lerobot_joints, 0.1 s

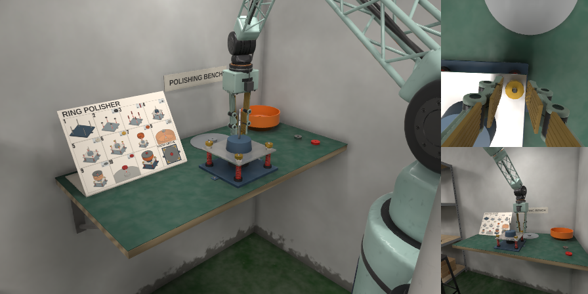R joints 23 56 81 0 42 -18, 871 -360 124, 0 0 -100, -10 -100 0, 39. Torso joints 227. Base. Camera -85 608 625, 68 -62 -39, -67 -74 1
{"j1.pos": 23.2, "j2.pos": 56.1, "j3.pos": 81.5, "j4.pos": -0.1, "j5.pos": 42.4, "j6.pos": -17.6, "grip.pos": 22, "t1.pos": 227.1, "forward.pos": 0.0, "left.pos": 0.0, "turn_left.pos": 0.0}

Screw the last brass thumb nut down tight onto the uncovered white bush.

{"j1.pos": 23.2, "j2.pos": 56.1, "j3.pos": 81.5, "j4.pos": -0.1, "j5.pos": 42.4, "j6.pos": -37.1, "grip.pos": 22, "t1.pos": 227.1, "forward.pos": -0.1, "left.pos": 0.0, "turn_left.pos": 0.0}
